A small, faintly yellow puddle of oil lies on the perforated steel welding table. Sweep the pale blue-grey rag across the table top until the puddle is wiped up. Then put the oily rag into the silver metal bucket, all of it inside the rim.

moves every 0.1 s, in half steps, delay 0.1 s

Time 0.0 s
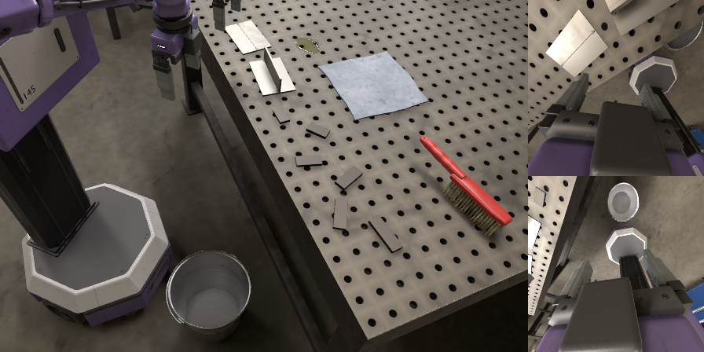C553 R468654428500600500463500407094e404589374 L485687532500600500462500407094e437581486

hold
L514500496501498497500
L536500490500496496500
R500500500 L569502480499492491500
L601504471499488487500
L624506466500484481500e543530493
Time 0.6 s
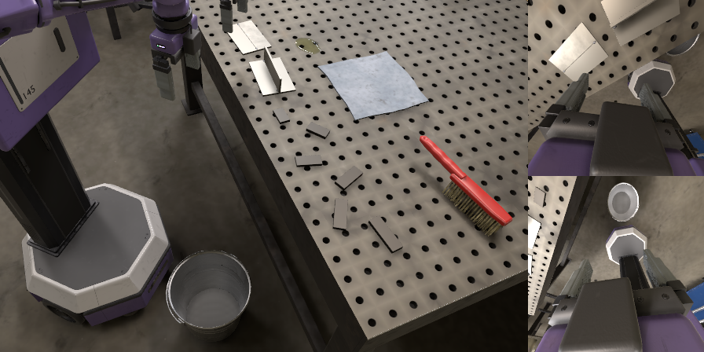C553 R467654428500600500463500407094e404589374 L492687530503600500465501406094e439581486

L634504463499484479500e548534490
L635504462498484478500e549538492
L635502462497484479497e548540495
L635504462497482479500
L637504461497482479500
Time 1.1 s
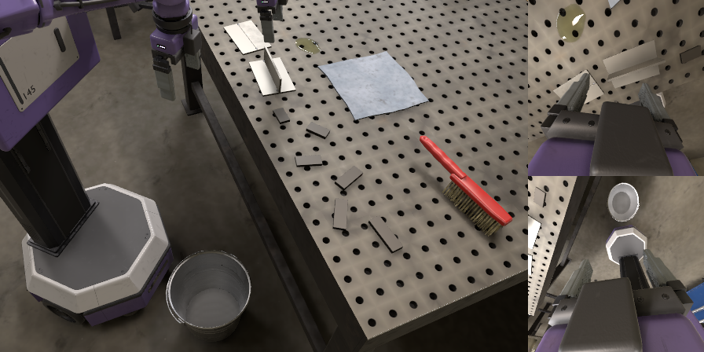C553 R468654428500600500463500407094e404589374 L520688522517599501477504403091e449589484

L637506461497484479500
L637508461497484479500
L636512464496484477500e554570501
L635518465496484477500
L631530467496484477500
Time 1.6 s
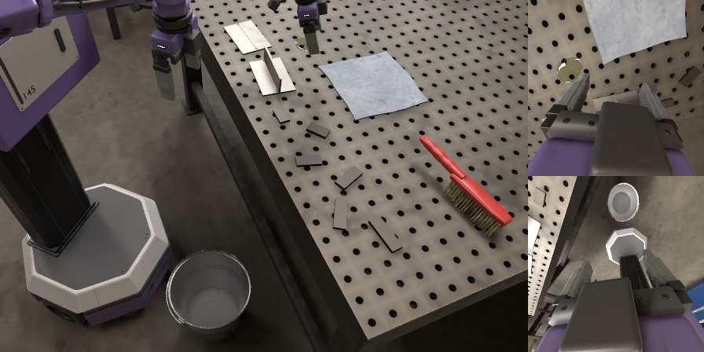C553 R468654428500600500463500407094e404589374 L550690514531595501490504401091e461601485

L628544469494484478497
L609554473495486480500
L587560481494488482500
L558556489495492484500
L536548495496494486500
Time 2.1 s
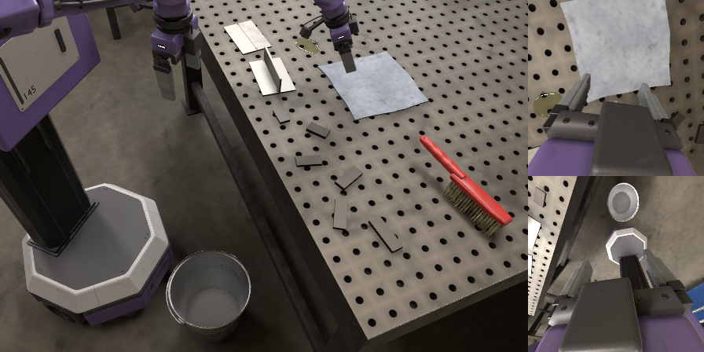C553 R468654428500600500463500407094e404589374 L573700508542591502501502400088e472621488

L520532498
L509518499500498496500
hold
hold
hold
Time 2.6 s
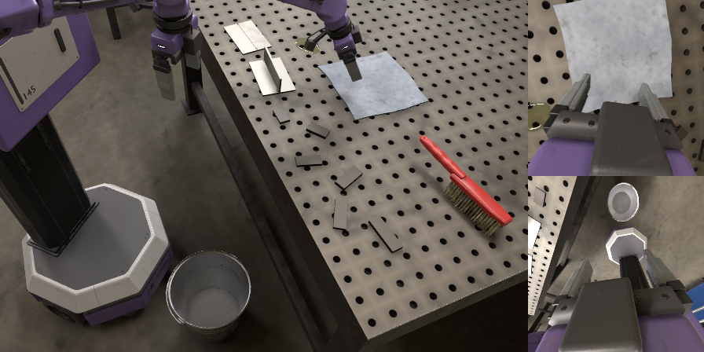C553 R468654428500600500463500407094e404589374 L577706508547588502504500400088e474629490

L500504500
L507522500
L514544501
L517560502
L514564501
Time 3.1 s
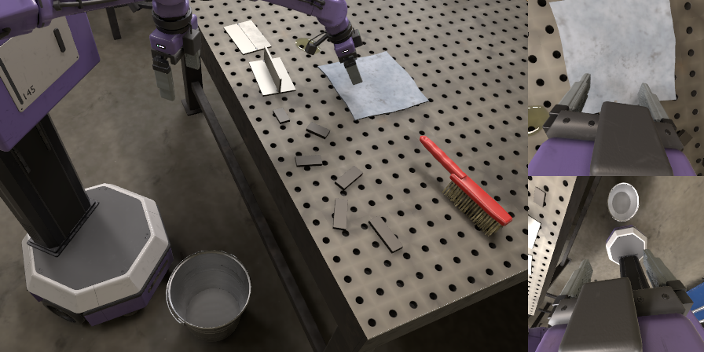C553 R467654428500600500463500407094e404589374 L578710508547588502504500400088e475632491

L507548500
L503528498499500498460
L500514500499500498460
L500508500499500498490
L500508500500500500490
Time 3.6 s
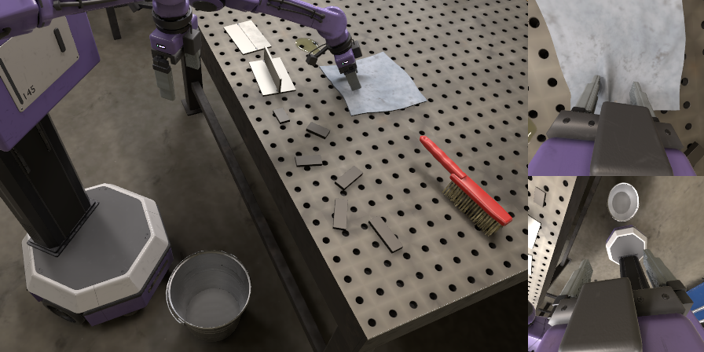C553 R467654428500600500463500407094e404589374 L579718508547588502504500400048e476641494

L500506500500500500490
L500506500501500502490
L500506500501500502490
L500506500501500502490
L499506503500500500490
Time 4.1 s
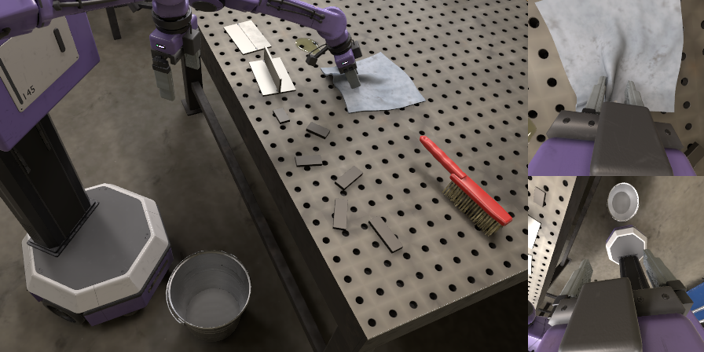C553 R467654428500600500463500407094e404589374 L579718508547588502504500400038e476641494

L499506503498500501490
L501506502498500501490
L500506500500500500490
L500506500500500500490
L500506500500500500490
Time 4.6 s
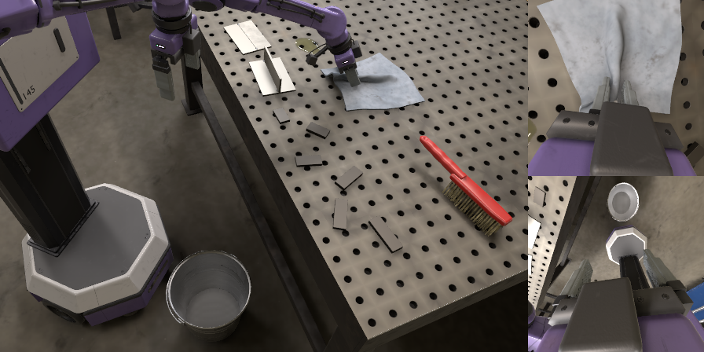C553 R467654428500600500463500407094e404589374 L579718508547588502504500400024e476641494

L500506500501500502492
L500506500501500502493
hold
hold
L488504519499500503500
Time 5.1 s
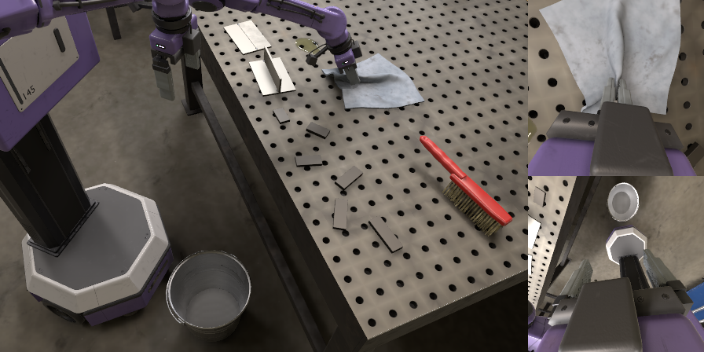C553 R467654428500600500463500407094e404589374 L579718508547588502504500400008e476641494

L475504540499500505500e499476503
L457504572501500509500
L442504595500500512500
L435504606501500513500
L435504606499500514500
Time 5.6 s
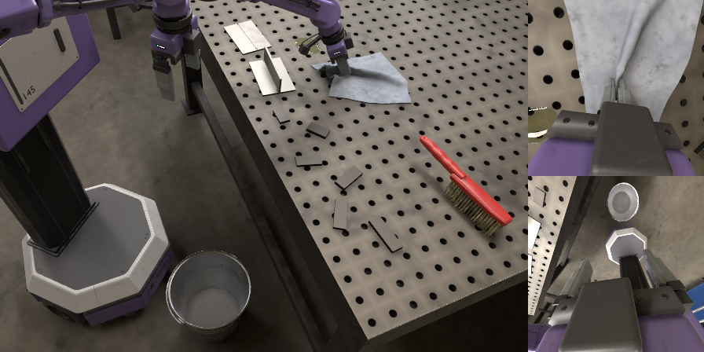C553 R468654428500600500463500407094e404589374 L572718520543590502504500400008e476635495

L440504598499500514500
L447504592499500514500
L452504584500500512500
L455504582501500509500e499494538
L459504580500500507500
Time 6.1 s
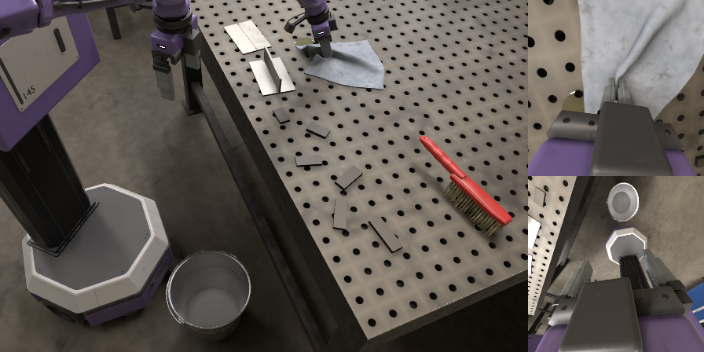C553 R468654428500600500463500407094e404589374 L561718540535594501503500400008e475629505

L462504581
L463502582
L463502582
L461502579
L458502574
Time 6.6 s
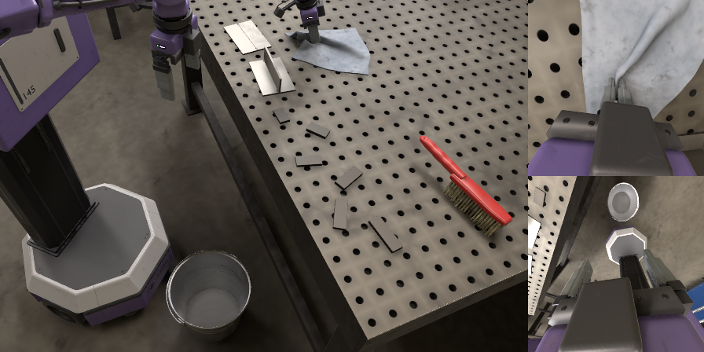C553 R468654428500600500463500407094e404589374 L553718557532595501504500400008e473627514

L452502561
L448504542
L452502510
L460502479e493462476
L478502450
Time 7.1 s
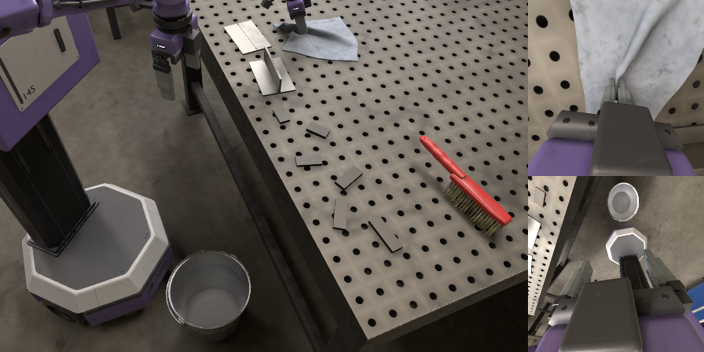C553 R468654428500600500463500407094e404589374 L543718566533594501504500400008e471622521

L497502432
L516502421
L525502416
L531502414
L534502415500500500500
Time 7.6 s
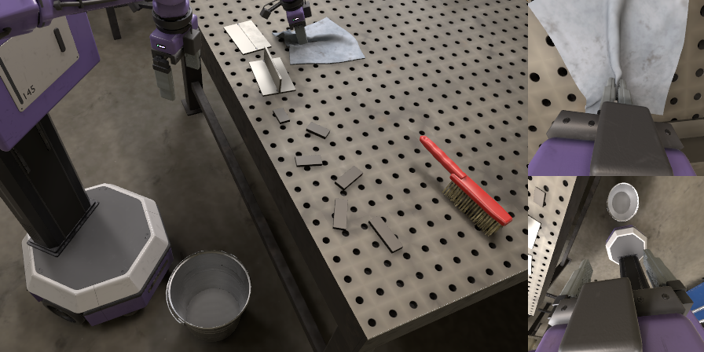C553 R468654428500600500463500407094e404589374 L544718551533595501504500400008e471617511

L537502418
L543502424
L548502439
L549502464
L539502503
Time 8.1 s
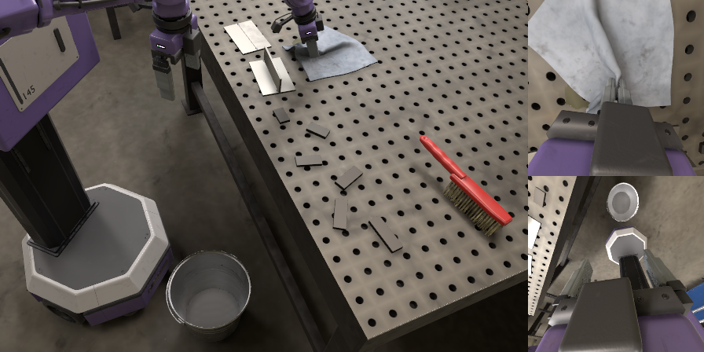C553 R467654428500600500463500407094e404589374 L552718536532595501504500400008e473620502

L526502536e508532525
L504502562e504520535
L486502575
L472502582
L465502583
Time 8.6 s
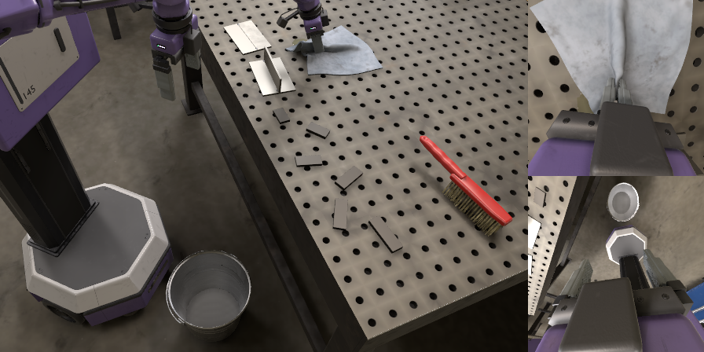C553 R468654428500600500463500407094e404589374 L555718543532595501504500400008e474625506

L463502582
L460502582
L456502575
L451502566
L446504543
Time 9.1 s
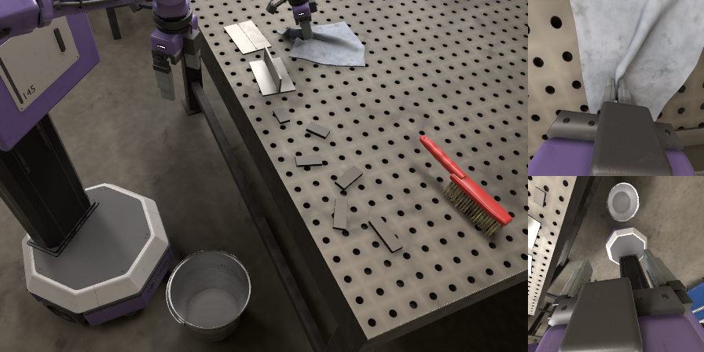C553 R468654428500600500463500407094e404589374 L547718561533595501504500400008e472623516

L447502517
L458502483e491466484
L473502458
L493502437
L511502424
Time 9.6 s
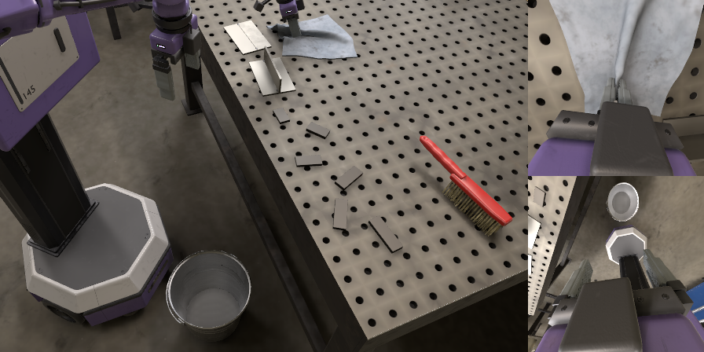C553 R467654428500600500463500407094e404589374 L538718561533594501504500400008e469616517

L524502419
L530502417
L535502417
L537502418
L540502418
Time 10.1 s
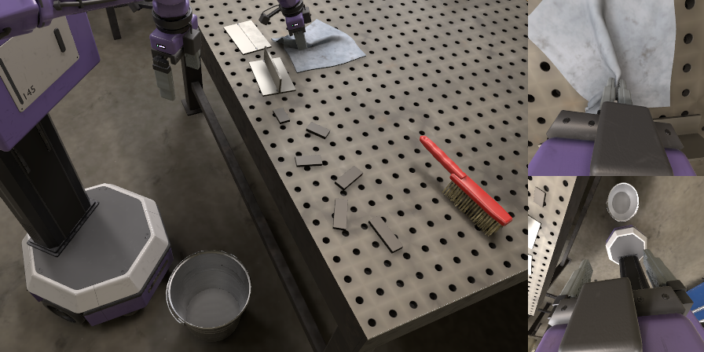C553 R467654428500600500463500407094e404589374 L543718544533595501504500400008e470615507

L542502422e509522448
L547502421e510528450
L551502421e509534453
L560502416
L567502412
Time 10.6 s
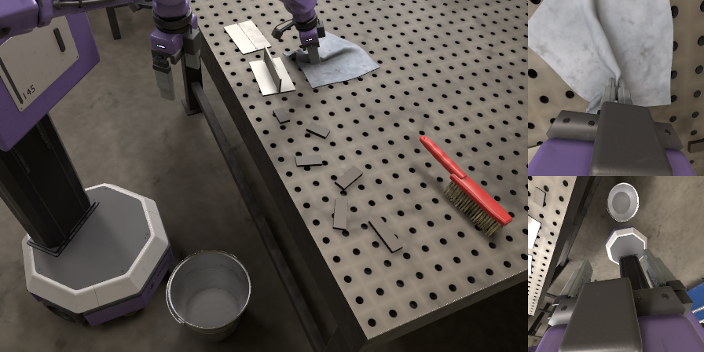C553 R467654428500600500463500407094e404589374 L553718528532595502504500400008e472619496

L571502412
L569502415
L558502429
L544502444
L526502466
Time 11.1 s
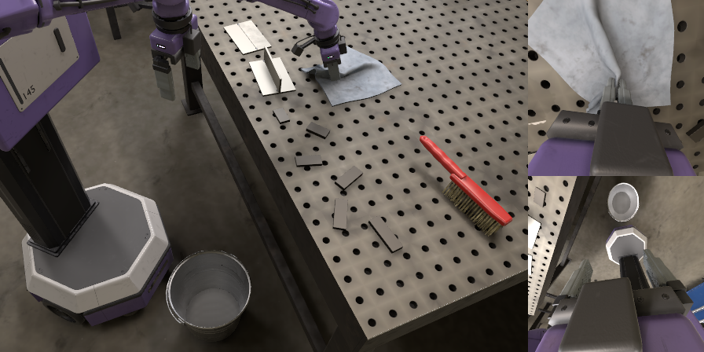C553 R468654428500600500463500407094e404589374 L566718510532595502504500400008e474631490

hold
hold
hold
L503502501
hold
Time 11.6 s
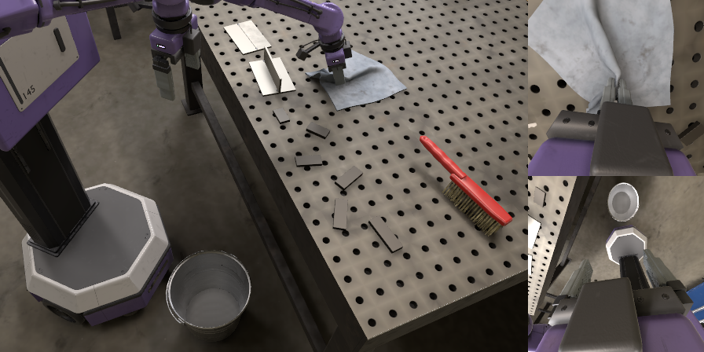C553 R467654428500600500463500407094e404589374 L568718507532595501504500400008e475634490

hold
hold
R494500478500504500500 L497480495
R485502455500508500500 L493454488
R474502420500512500500 L486416476500506500500e483434471
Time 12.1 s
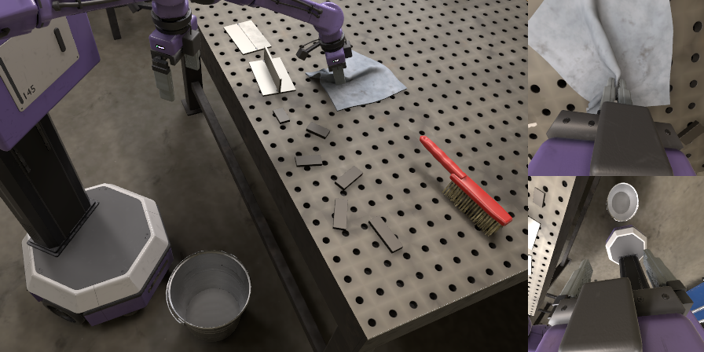C553 R467654426500600500462500408094e404589373 L568717507532595501504500400008e475634490

R463502394500516500500 L479386468501510502500
R457502379500518500500 L473370462502514503500
R456504375500520500500e432494420 L472366461502516503500
R459504376500520500500e428498424 L468368458502516503500
R459504376499520503500e426502430 L465372453502516503500
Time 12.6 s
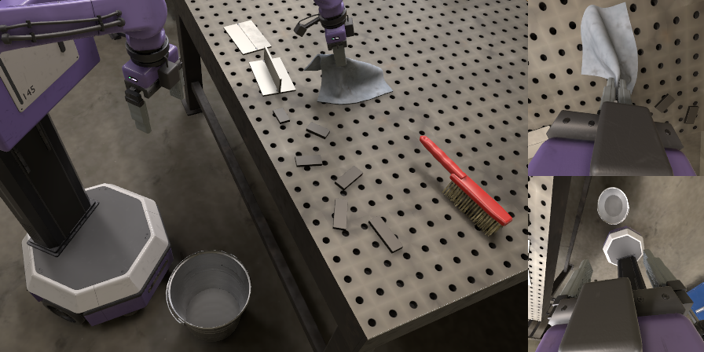C553 R460655403501600500451501413094e393587358 L564693500531595499496501400008e469617484

R456504375499520503500e426508434 L459376443503516505500
R455504373499520503500e424512438 L453382432503516505500
R455504373498520501500 L446396420502516503500
R456504375498520501500 L440410410502516503500
R456504375498520501500e429532442 L432430401502516503500
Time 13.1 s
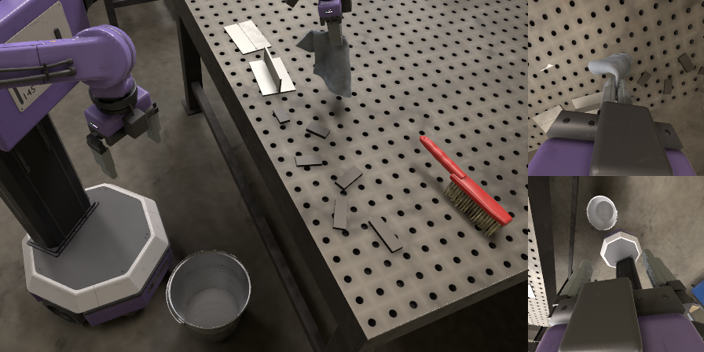C553 R451656377501600501438501421094e377589343 L554668486529596498484502401008e458602477

R457504377498520501500e433544442 L427448392500516504500e432456459
R463504390498518501500e443552443 L424468387500516504500e433456472
R470504406498514501500e456548454 L420484384500516504500e435456487
R479502433499512503500e470536469 L416494385502516503500e438456497
R485500455e481526479 L413498389500516504500e442458504
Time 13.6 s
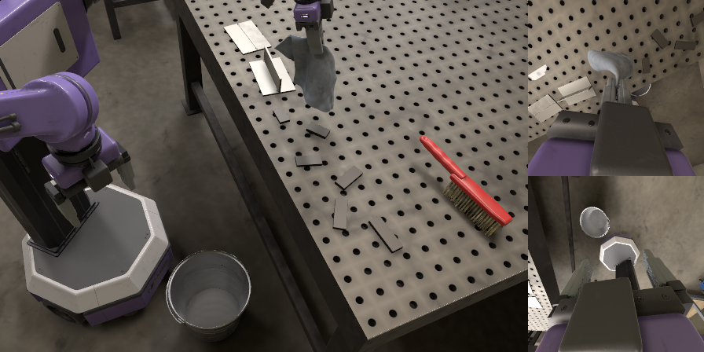C553 R443657353501600501429501430094e363598331 L539660463527596495473503404008e443592469

R492500475 L410498391500516504500e445460509
R496500489498502501500 L405498394500516504500e449462516
L400500394500518504500e452466521
L396500399499518503500e457470525
L394498402499518503500e462472527
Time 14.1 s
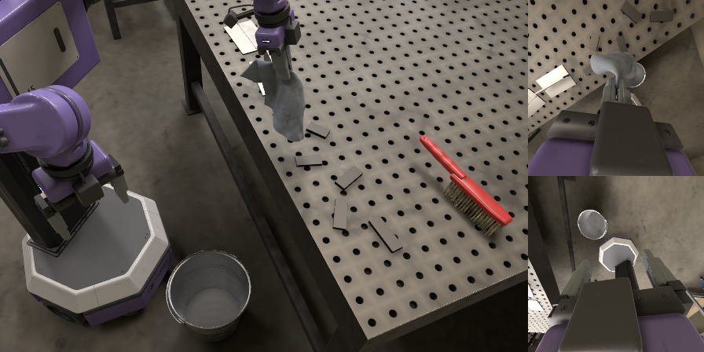C553 R441657349500600500427500432094e360601328 L519660440524597493462503408008e431583470

L391498406499516503500e469474530
L389500410500516504500e476478530
L385506412500516504500e485484530
L387520415499516503500e495490524
L392538420499516503500e509496516
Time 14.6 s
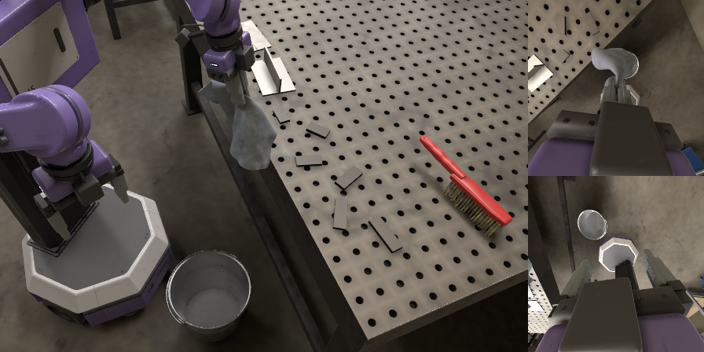C553 R441657349499600500427500432094e361601328 L496661421521597491451503413008e424578476

L403562430499516503500e526506505
L415586439499516503500e540516493
L434606451499516503500e539526475
L450620462499518503500e534532459
L467630475499518503500e541540455
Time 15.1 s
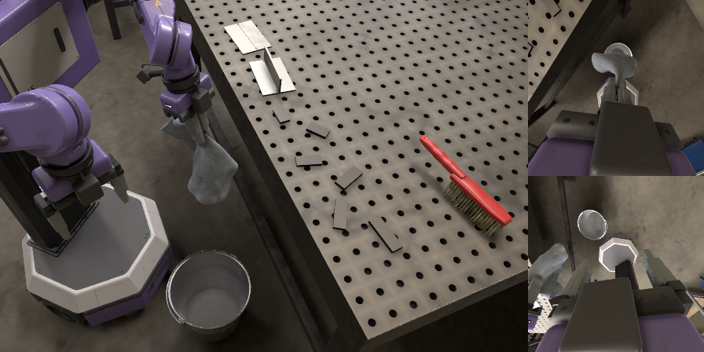C553 R442657349500600500427500432094e361601328 L478677407519598489442503419008e429580476

L477636485498516501500e550548454
L489640493498516501500
L496640498498516501500
L498642501498516501500e550572452
L501640502498516501500e551580453
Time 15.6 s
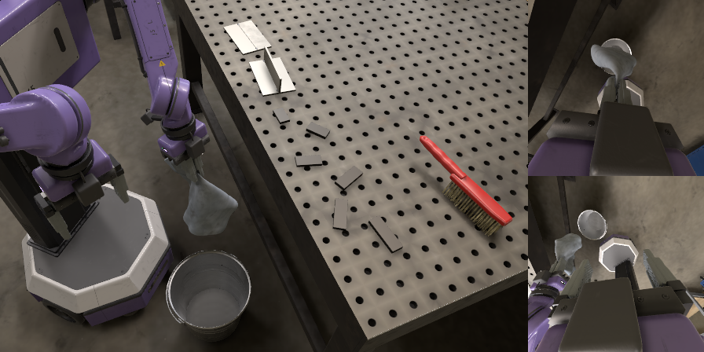C553 R442657349500600500427500432094e360601328 L474706404516598487432502426008e438590465

L500640500498516501500e556588460
L501640502498516501500e553596464
L501640502497516499500e552604470
L501640502499516498500e550610478
L501640502499516498500e548620483
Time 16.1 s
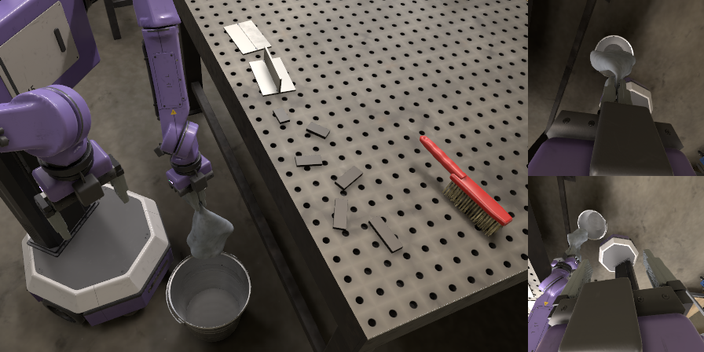C553 R442657349500600500427500432094e360601328 L473736404513598485424500435008e450610457

L500642500500516500500e542630489
L501642502e535636496
R500500500 L502642503499506498500e530640508
L502640503e522648517
L505640504
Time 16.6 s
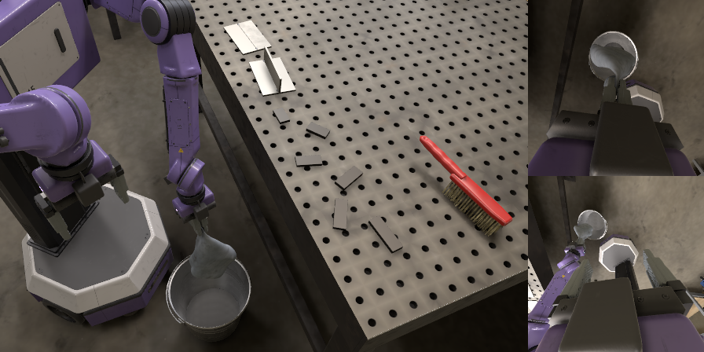C553 R442657349500600500427500432094e360602328 L473766404512598484419500442008e459637455

L505640504499500498500
L504638502
L503622501
L504602502
L505578504
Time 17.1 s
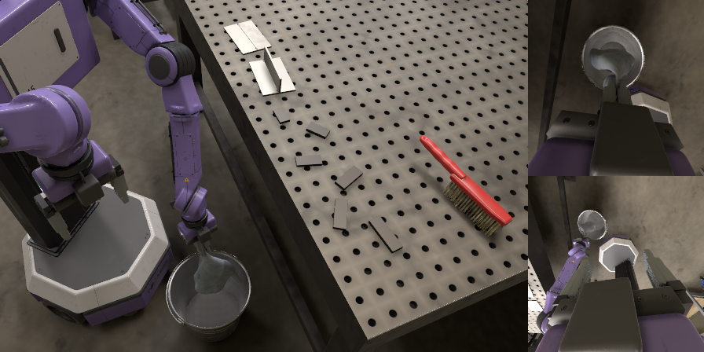C553 R442657349500600500427500432094e360601328 L473794403511598483419499442008e456669459

L505558504
L504534502
hold
hold
hold
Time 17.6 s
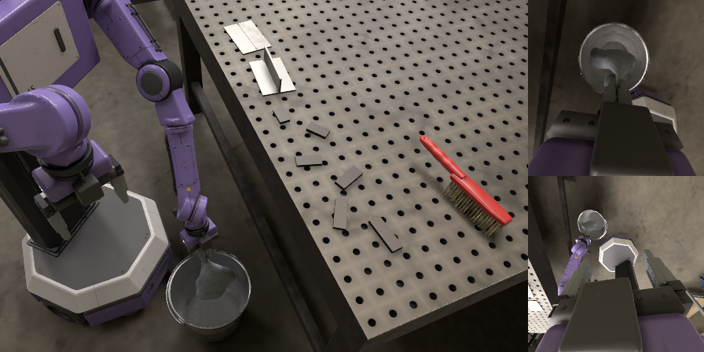C553 R442657349500600500427500432094e360601328 L473804404512598483419500442008e448684461

hold
hold
hold
hold
hold
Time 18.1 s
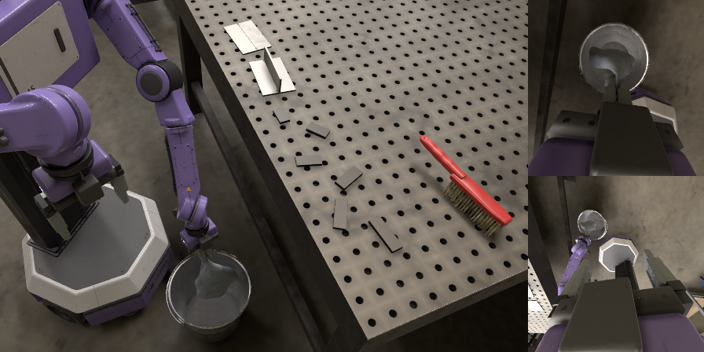C553 R442657349500600500427500432094e361601328 L473804404512598483419500442008e448684461

hold
hold
hold
hold
hold
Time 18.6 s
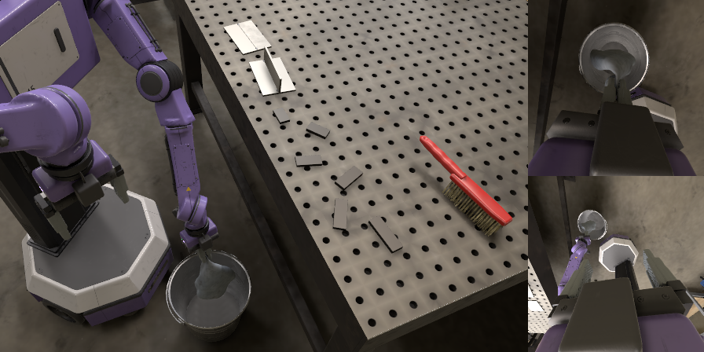C553 R442657349500600500427500432094e361601328 L474804404512598483419500442008e448684461

hold
hold
hold
hold
hold
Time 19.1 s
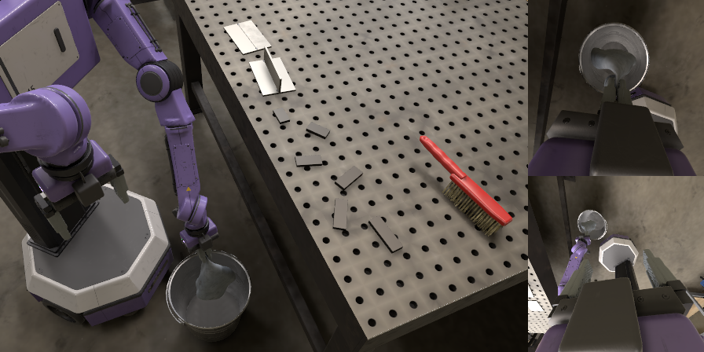C553 R442657349500600500427500432094e361601328 L474804404512598483419500442008e448684461

hold
hold
hold
hold
hold
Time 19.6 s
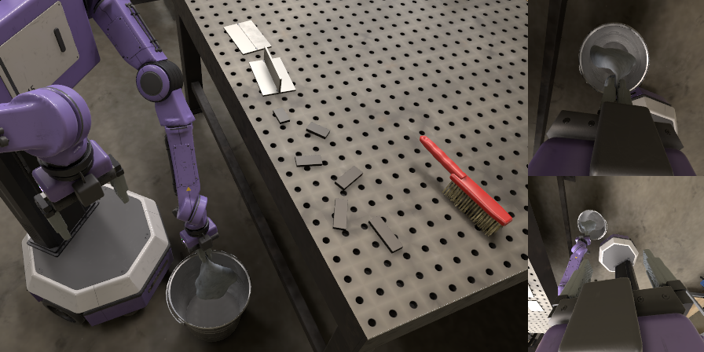C553 R442657349500600500427500432094e361601328 L474804404512598483419500442008e448684461

hold
hold
hold
hold
hold
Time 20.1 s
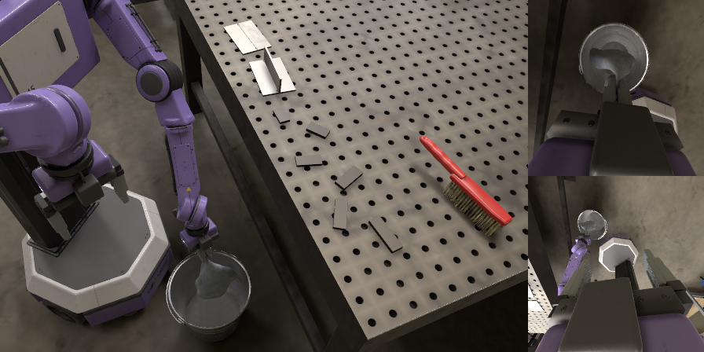C553 R442657349500600500427500432094e361601328 L474804404512598483419500442008e448684461

hold
hold
hold
hold
hold
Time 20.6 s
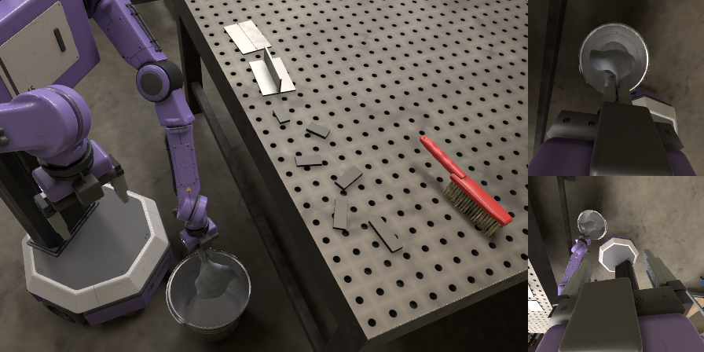C553 R442657349500600500427500432094e361601328 L474804404512598483419500442008e448684461

R500506500e498506501 L500506500e502508503
R500514500e498516501 L500514500e502516503
R500526500e497528499 L498526501e502528503
R500536500e499538498 L500536500e503536501
R500546500e500546500 L500548500e500546500
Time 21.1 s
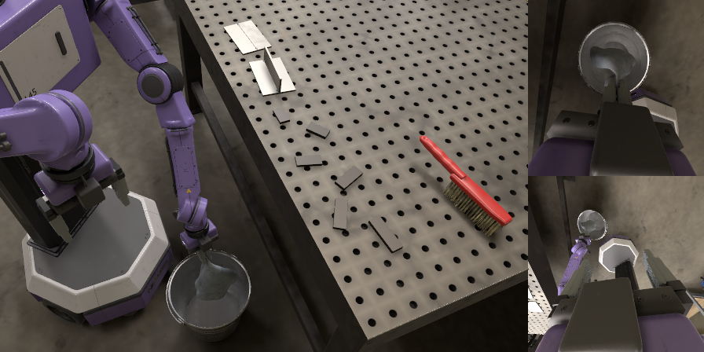C553 R442660349500600500427500432094e360603328 L473807404512598483419500442008e448686462

R500556500e500554500 L502556499e496558500
R500564500e499558498 L500564500e487570501
R500564500e501558497 L500564500e487568501
R500562500e499556498 L500562500e489566502
R498556501e499556498 L502556499e498558501
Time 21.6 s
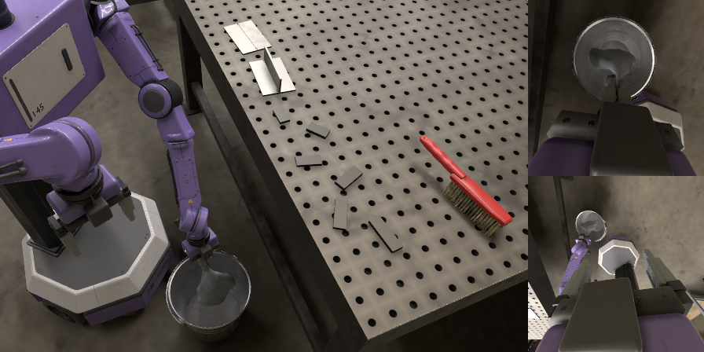C553 R442672349500600500427500432094e361615328 L473820404512598483419500442008e446699462

R499554503e499556498 L500554500e501554502
R501554502e499554498 L500554500e500554500
R500554500e500554500 L500554500e497556499
R500552500e498552501 L500554500e500552500
R500554500e498554501 L500554500e502554499
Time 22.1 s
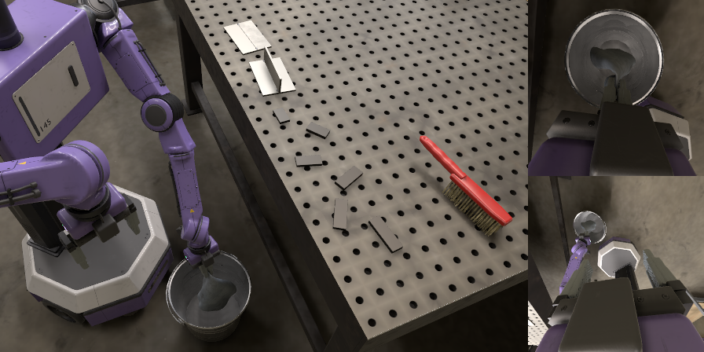C553 R442684349500600500427500432094e361626328 L473831404512598483419500442008e446711462

R500556500e500556500 L500554500e500554500
R500554500e499554498 L500554500e500554500
R500550500e497554499 L500550500e503550501
R498550501e497552499 L500552500e500552500
R500550500e498552501 L500550500e503550501
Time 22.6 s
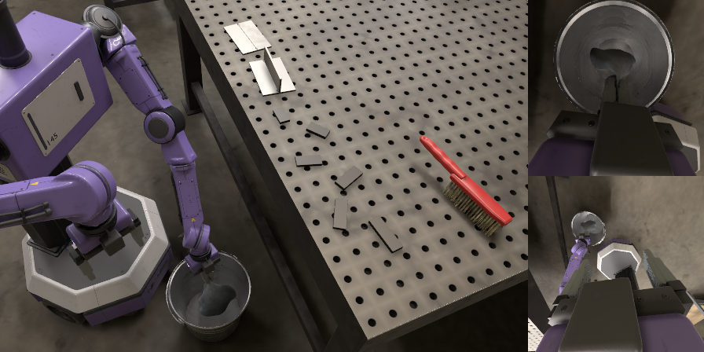C553 R442696349500600500427500432094e361638328 L473843404512598483419500442008e446723462

R500554500e500552500 L498554501e500552500
R500554500e500554500 L500554500e500554500
R500554500e500554500 L500554500e500554500
R500552500e500554500 L500552500e503552501
R501552502e500554500 L500552500e500552500
